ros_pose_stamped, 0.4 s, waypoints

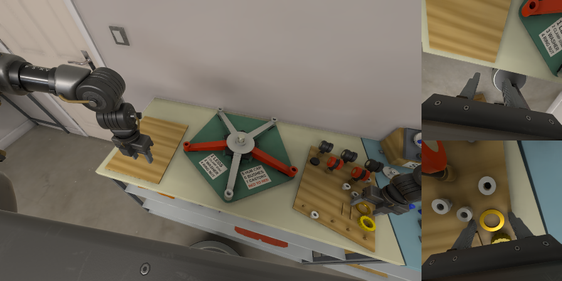R 417 -577 21, 0 -1 -100, -38 -92 1, 70. L 399 310 203, 0 1 -100, -12 -99 0, 51. Base. Head 9 52. Camera 124 12 714, 61 10 -79, 16 -99 0
right_pose: {position: {x: 0.4173, y: -0.5769, z: 0.0212}, orientation: {x: 0.981, y: -0.194, z: -0.001, w: 0.003}}
right_gripper: {position: 0.0699}
left_pose: {position: {x: 0.3994, y: 0.3098, z: 0.2030}, orientation: {x: -0.998, y: 0.058, z: 0.002, w: 0.002}}
left_gripper: {position: 0.0508}
base: {forward: 0.0000, left: 0.0000, turn_left: 0.000}
head: {pan: 0.161, tilt: 0.907}

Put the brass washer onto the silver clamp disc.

right_pose: {position: {x: 0.4172, y: -0.5768, z: 0.0213}, orientation: {x: 0.981, y: -0.194, z: -0.001, w: 0.003}}
right_gripper: {position: 0.0389}
left_pose: {position: {x: 0.3995, y: 0.3098, z: 0.2030}, orientation: {x: -0.998, y: 0.058, z: 0.002, w: 0.002}}
